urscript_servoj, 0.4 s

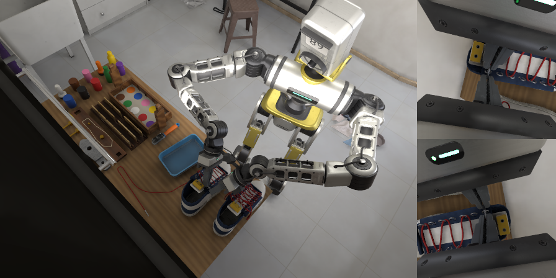R joints 76 55 -79 117 52 -65 -16, 518 -171 943, 63 19 -75, 78 -18 60, 3. L joints 100 6 -109 84 72 -37 -18, 531 -134 938, 45 -51 -73, -77 18 -61, 3. Torso joints 371. Base. Camera 823 -51 1859, -45 -19 -87, -48 88 5
servoj([1.3340, 0.9589, -1.3761, 2.0493, 0.9162, -1.1356, -0.2767]) # right
rq_move(248) # right
servoj([1.7459, 0.1025, -1.9082, 1.4690, 1.2580, -0.6478, -0.3156]) # left
rq_move(248) # left
set_torso([0.371])
set_base([0.000, 0.000, 0.0000])

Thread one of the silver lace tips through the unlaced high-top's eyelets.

rq_move(213) # right
servoj([1.7457, 0.1027, -1.9082, 1.4689, 1.2594, -0.6483, -0.3164]) # left
rq_move(255) # left
set_base([0.000, 0.000, 0.0004])
